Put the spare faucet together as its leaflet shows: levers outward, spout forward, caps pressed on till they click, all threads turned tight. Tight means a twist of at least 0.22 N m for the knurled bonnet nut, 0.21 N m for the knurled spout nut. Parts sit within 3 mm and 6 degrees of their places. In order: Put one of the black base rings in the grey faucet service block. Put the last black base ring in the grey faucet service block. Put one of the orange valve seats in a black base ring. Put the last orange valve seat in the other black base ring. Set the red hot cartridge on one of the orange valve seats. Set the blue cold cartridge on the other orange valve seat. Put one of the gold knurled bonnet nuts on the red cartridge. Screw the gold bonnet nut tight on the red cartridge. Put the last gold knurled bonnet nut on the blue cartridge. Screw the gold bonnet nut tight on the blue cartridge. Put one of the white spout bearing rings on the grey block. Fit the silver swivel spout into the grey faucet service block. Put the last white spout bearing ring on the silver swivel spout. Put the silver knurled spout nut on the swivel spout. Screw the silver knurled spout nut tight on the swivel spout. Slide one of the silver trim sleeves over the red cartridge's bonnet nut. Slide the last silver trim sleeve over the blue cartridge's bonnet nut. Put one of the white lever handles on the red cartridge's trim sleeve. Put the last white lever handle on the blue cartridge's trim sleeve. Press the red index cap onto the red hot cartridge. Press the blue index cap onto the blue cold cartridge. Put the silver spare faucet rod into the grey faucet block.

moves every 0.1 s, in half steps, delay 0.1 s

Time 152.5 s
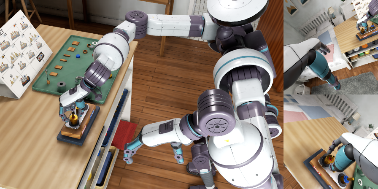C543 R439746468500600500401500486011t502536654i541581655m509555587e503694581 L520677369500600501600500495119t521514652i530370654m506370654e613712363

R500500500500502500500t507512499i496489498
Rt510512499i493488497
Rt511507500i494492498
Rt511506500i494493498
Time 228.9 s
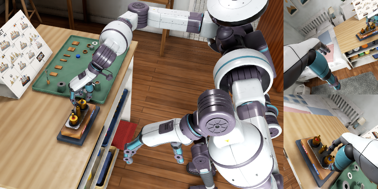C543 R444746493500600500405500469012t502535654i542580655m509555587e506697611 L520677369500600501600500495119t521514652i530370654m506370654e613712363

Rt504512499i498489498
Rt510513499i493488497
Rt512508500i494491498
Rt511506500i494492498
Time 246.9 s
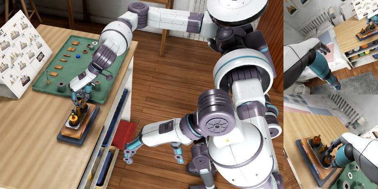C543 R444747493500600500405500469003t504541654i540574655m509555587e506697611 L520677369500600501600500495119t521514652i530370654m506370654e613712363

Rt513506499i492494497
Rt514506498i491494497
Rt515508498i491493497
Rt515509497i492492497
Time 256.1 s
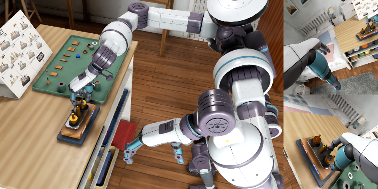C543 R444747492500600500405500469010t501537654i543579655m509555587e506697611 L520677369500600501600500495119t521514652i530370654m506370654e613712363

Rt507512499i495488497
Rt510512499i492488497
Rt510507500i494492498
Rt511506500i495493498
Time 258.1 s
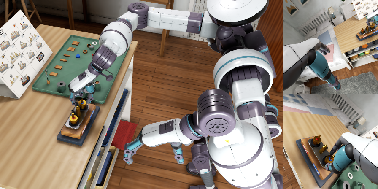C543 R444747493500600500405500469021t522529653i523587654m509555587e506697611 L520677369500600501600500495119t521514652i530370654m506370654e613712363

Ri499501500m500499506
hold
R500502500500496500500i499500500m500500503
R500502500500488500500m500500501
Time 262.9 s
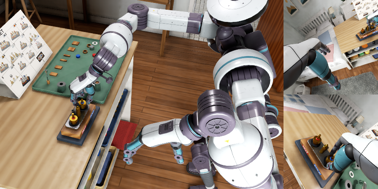C543 R445749492500600499403499474014t518534653i524581654m509556578e505698610 L520677369500600501600500495119t521514652i530370654m506370654e613712363

hold
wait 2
Rt511528492i503478493
Rt508520495i502484495
Rt503506499i501495499
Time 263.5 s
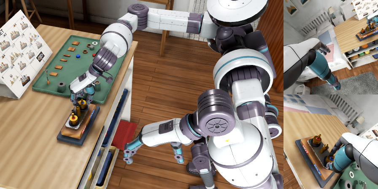C543 R445749492500600499404499472015t518533653i523581654m509556578e505699610 L520677369500600501600500495119t521514652i530370654m506370654e613712363

Rt500499500i500501500
hold
Rt501499500
Ri500501500
Rt501497500i500503500
Rt502493500i499508500m500499505
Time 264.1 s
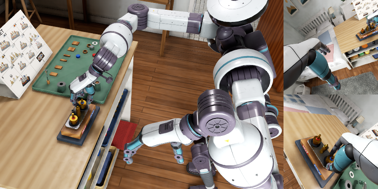C543 R445749492500600499404499472018t518531653i523584655m509556578e505699610 L520677369500600501600500495119t521514652i530370654m506370654e613712363

Rt503491500i499509500m500499507
Rt502495500i499505500m500500507
Rm499500508
Rt501501500m499500507
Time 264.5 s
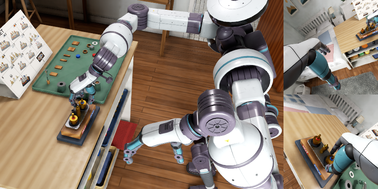C543 R445749492500600499404499473030t521523653i522592655m509555585e505699610 L520677369500600501600500495119t521514652i530370654m506370654e613712363

R500498500m500499506
R500488500m500500503
R500476500
R502462500m500500501
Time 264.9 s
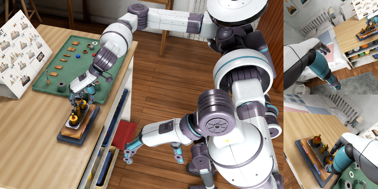C543 R445747492499600499404499473028t521524653i522592655m509554592e505698610 L520677369500600501600500495119t521514652i530370654m506370654e613712363

R502452500
R500446500e500466498
R498450500e500468498
R500462500e500476498
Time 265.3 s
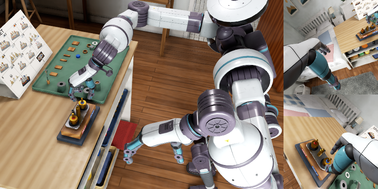C543 R445737492499600499404499473028t521524653i522592655m509554593e505692610 L520677369500600501600500495119t521514652i530370654m506370654e613712363

R500474500
hold
R500496500
hold
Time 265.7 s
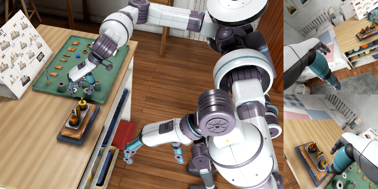C543 R445732492500600499404499472028t521524653i522592655m509554593e505690610 L520677369500600501600500495119t521514652i530370654m506370654e613712363

hold
Ri500501500
Rt500495501i499507501
Rt500483502i499519502
Rt500473501i499526501
Rt501472499i501526498
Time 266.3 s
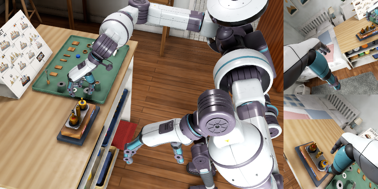C543 R445732492500600499404499473044t521514655i521604656m509554593e505690610 L520677369500600501600500495119t521514652i530370654m506370654e613712363

Rt501479497i501520496
Rt500486497
hold
hold
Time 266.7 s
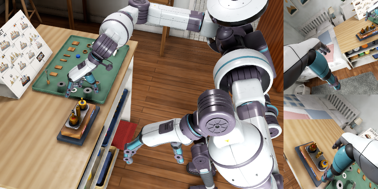C543 R445732492500600499404499473083t522488652i522627653m509554593e505690610 L520677369500600501600500495119t521514652i530370654m506370654e613712363

hold
hold
R499498514500502500500t500503501i500497501
R498498530t500507502i500493502
R499498550500504500500t500510501i500490501
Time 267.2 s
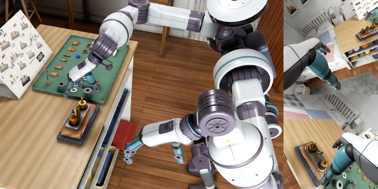C543 R445732494499600500404499473083t521487652i522627654m509554593e506690612 L520677369500600501600500495119t521514652i530370654m506370654e613712363

R499500566498504500500t500511501i500489501e514502559
R496500584498506500500t500511500i500491499e519500571
R497502596498506498500t500510500i500491500e525504580
R497504602498506498500t500511500i500491500e530506584
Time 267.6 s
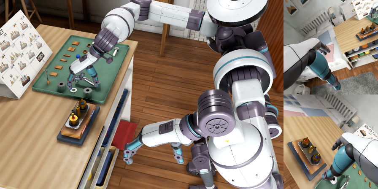C543 R444732509499600498403499477063t522501654i522613655m509554593e510690627 L520677369500600501600500495119t521514652i530370654m506370654e613712363

R497506604498508498500t500510499i500490496e534508585
R497506604500508498500t500510494i500490491e538510585
R497508606500508498500t501510488i501491487e539510579
R497506606498508500500t502510484i502492485e545508581
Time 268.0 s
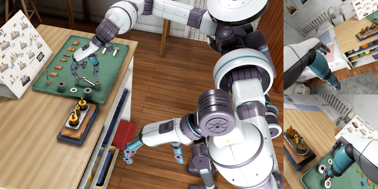C543 R444733532500600497402499482042t522514651i522599649m509554593e518693645 L520677369500600501600500495119t521514652i530370654m506370654e613712363

R497508606498508500500i503492489e547510577
R497508606500506498500t501505490i501496493e549508574
R497510604500506498500t501504495i500500502e549508568
R497510604498508498500t501509496i500499502m500500499e553508568
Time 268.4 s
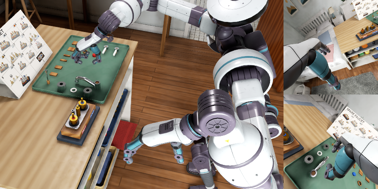C543 R443734555500600496401499487029t524523635i525591635m509554593e529695661 L520677369500600501600500495119t521514652i530370654m506370654e613712363

R497512606498508498500t500499500i500498499m499500500e554508564
R497510606498508500500t500501500m500500501e556508560
R497510604498508500500t500502499i501496496m500500499e556506556
R497512604498508500500t500499500i500500499m501500500e558508554
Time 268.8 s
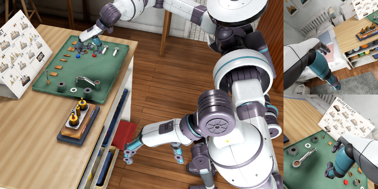C543 R443737577500600494400499493025t524526633i525589635m508554593e541696675 L520677369500600501600500495119t521514652i530370654m506370654e613711363

R499518606500508500500t500501500i500499500e557510550
R497516606500508500500t500499501i500502501m500500501e559508548
R497516604498506500500e555508542
R497516604498506500500e554506538
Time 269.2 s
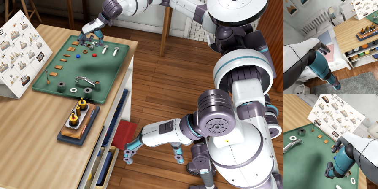C543 R442740600499600493400499499024t524527633i525589635m509554593e553698685 L520677369500600501600500495119t521514652i530370654m506370654e613712363

R497522604498508500500e554508536
R497522604498508500500e550506532
R497524604498508500500e550508530
R497526602498508500500e546508525
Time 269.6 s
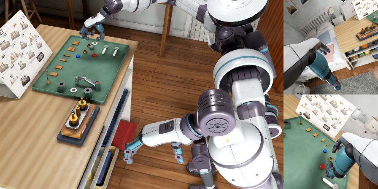C543 R442744622499600492400499504024t524527634i525590635m509554593e565700692 L520677369500600501600500495119t521514652i530370654m506370654e613712363

R497530600500508500500e545508523
R497536598500508500500e537506519
R498540592498506500500
R499542572498504500500
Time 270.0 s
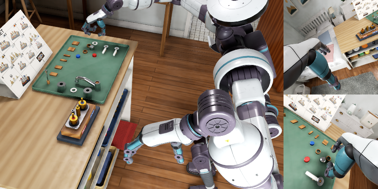C543 R441751644499600491400500510024t524527634i525590635m509554593e573701696 L520677369500600501600500495119t521514652i530370654m506370654e613712363

R500546554500504500500
R500540530
R501534514
R500518504
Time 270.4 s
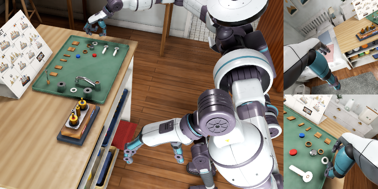C543 R441760654499599490401500512024t524527634i525590635m509554593e575704697 L520677370500600501600500495119t521514652i530370654m506370654e613712363

hold
R500500500
hold
R500502500
R500506500500502502500
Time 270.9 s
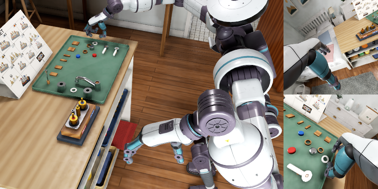C543 R441762654499600490401500512024t524527634i525590635m509554593e575704697 L520677369500600501600500495119t521514652i530370654m506370654e613712363

R498510498
R498510498
R498510496
R498510496
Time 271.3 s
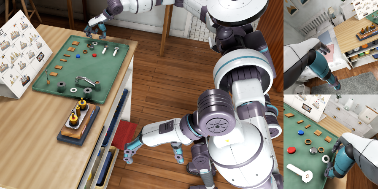C543 R441764654498600490401499513024t524527634i525590635m509554593e575705697 L520677369500600501600500495119t521514652i530370654m506370654e613712363

R496510496
R496510496
R496510494
R496510494
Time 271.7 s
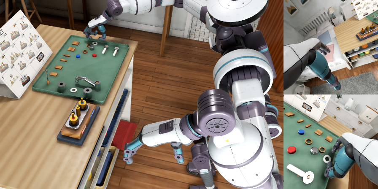C543 R440766653498600490401499513024t524527634i525590635m509554593e574706696 L520677369500600501600500495119t521514652i530370654m506370654e613712363

R498510496
R498510496
R498510496e494496498
R496512496
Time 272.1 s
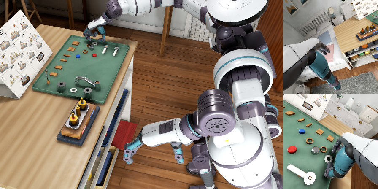C543 R440769652498600490401499513024t524527634i525590635m509554593e574706696 L520677369500600501600500495119t521514652i530370654m506370654e613712363

R496510496
R500512498
R500512500
R500510500
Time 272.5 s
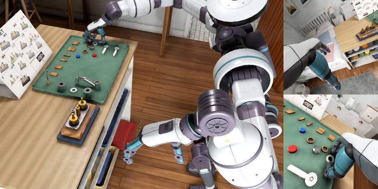C543 R439771651498600490401499513024t524527634i525590635m509554593e573707696 L520677369500600501600500495119t521514652i530370654m506370654e613712363

R500506500
hold
R500502500
R500504500
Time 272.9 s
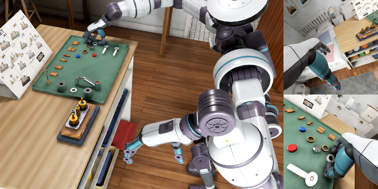C543 R439772651498600490401499513024t524527634i525590635m509554593e573707696 L520677369500600501600500495119t521514652i530370654m506370654e613712363

hold
R500502500
R500502500
R500504500
hold
R500500500t500499500
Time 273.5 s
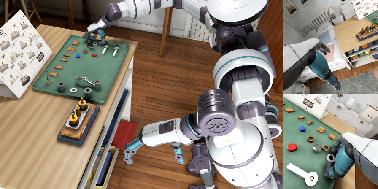C543 R439772651498600490401499513025t524527633i525590635m509554593e573707696 L520677369500600501600500495119t521514652i530370654m506370654e613712363

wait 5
Rt500501500
R500500502502498498500t500504500i500496500
Rt500505500i500495500
R500502500
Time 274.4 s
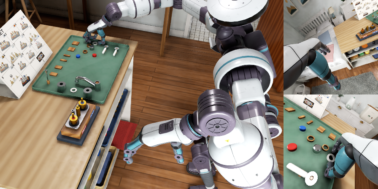C543 R439772651499600491401500512021t524529633i525587635m509554593e573707695 L520677369500600501600500495119t521514652i530370654m506370654e613712363

Rt500503500i501495500
Ri501496500
Ri501496501
R500500500t500502500i500496501
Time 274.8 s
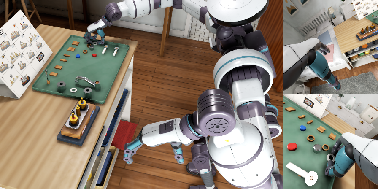C543 R439773651499600491401500512015t524532633i526582635m509554593e573707695 L520677369500600501600500495119t521514652i530370654m506370654e613712363

Rt500503500i500496500
Rt500504500i500495500
Rt500501499i500498499m500500499
Rt500502498i501497498m500500496
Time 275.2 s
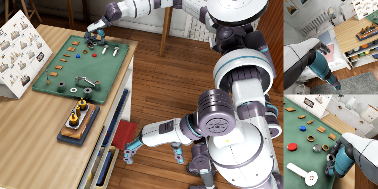C543 R439772651499600491401500512013t524534634i526580636m509554593e573707695 L520677369500600501600500495119t521514652i530370654m506370654e613712363

R500502500
R500490500t500504499i501495498m500500496
R500476498t500503500m500500496
R501458490t499502500i500496499m500500496
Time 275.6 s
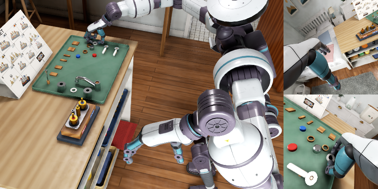C543 R439770651499600491401500512013t525534634i526580635m509554588e573707696 L520677369500600501600500495119t521514652i530370654m506370654e613712363

R500446476500498500500m500500496
R499442450500496500500m500500498
R501444426500494500500
R500450408500492500500e465484484
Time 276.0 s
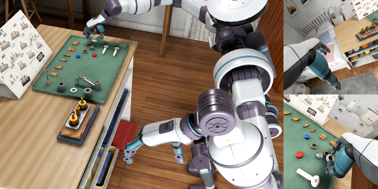C543 R440758641499600491400499509013t524534634i526579635m509554585e570705695 L520677369500600501600500495119t521514652i530370654m506370654e613712363

R501456402500490500500e461482481
R501462398500490498500
R501470396500490498500
R501472396498492500500
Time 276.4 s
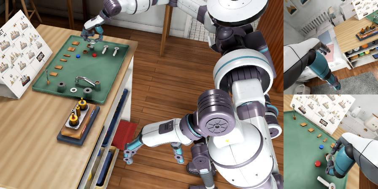C543 R440750619499600491400500502013t524534634i526579635m509554585e561702690 L520677369500600501600500495119t521514652i530370654m506370654e613712363

R501476394498490500500e452492469
R501478394500490500500e448488464
R501480392500490500500t500502498e443492458
R501484392500490498500e443496456
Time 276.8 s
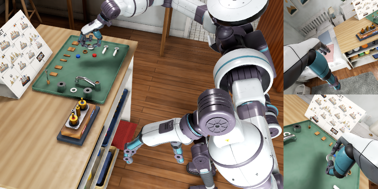C543 R440745596500600491400499495013t524534634i526579635m509554585e550701682 L520677369500600501600500495119t521514652i530370654m506370654e613712363

R501484394500490498500m500500501e445496454
R501482394498490500500t500502499e447496452
R501484392498492502500e445494448
R501486392500492500500e444494442
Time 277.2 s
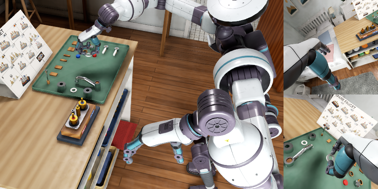C543 R440742573501600490401500488013t524534634i526580636m509554585e538700672 L520677370500600501600500495119t521514652i530370654m506370654e613712363

R501488392500490500500e446494440
R501488392500490500500e448494438
R503492394500490500500e450498436
R501490392498490502500e451496430
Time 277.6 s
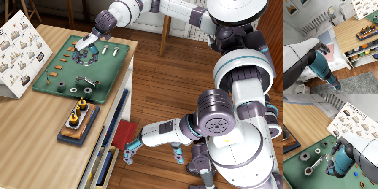C543 R440739550502600491402500481013t524534634i526580636m509554585e526698658 L520677369500600501600500495119t521514652i530370654m506370654e613712363

R501492392498490502500e453494429
R501492392500490500500e453494423
R503492392500490500500e455496419
R501494392500492500500e461496421
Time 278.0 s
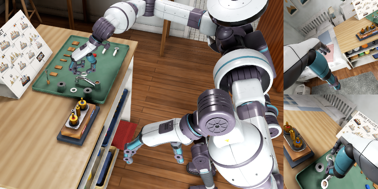C543 R441737526503600491403500474013t524534634i526580636m509554585e516697641 L520677369500600501600500495119t521514652i530370654m506370654e613712363

R501496392498492502500e464496417
R501496392498490502500e468496418
R503498392500490502500e470498414
R503500394500490500500e474498414
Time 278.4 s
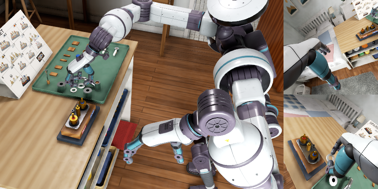C543 R441737503503600491405500467013t524534634i526580636m509554585e509696623 L520677369500600501600500495119t521514652i530370654m506370654e613712363

R501502398498492500500m500500499e478500414
R500504410498492502500t500503498e483502425
R503508426500494502500i501496498m500500498
R501516454500496502500m500501497
